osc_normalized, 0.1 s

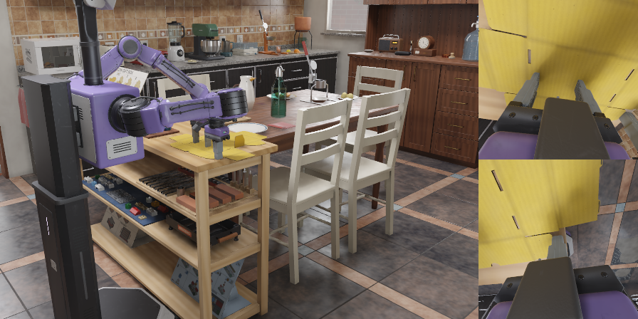R 461 -152 13, 5 0 -100, 1 -100 0, 0. L 531 41 15, 0 0 -100, 1 -100 0, 72. Base. Camera -639 -1481 571, 64 70 -32, 74 -68 -1

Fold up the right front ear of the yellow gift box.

[-0.004, -0.002, 0.008, 0.053, -0.079, 0.000, 1.00, 0.000, 0.000, 0.000, 0.000, 0.000, 0.000, -0.54, 0.000, 0.000, 0.000]
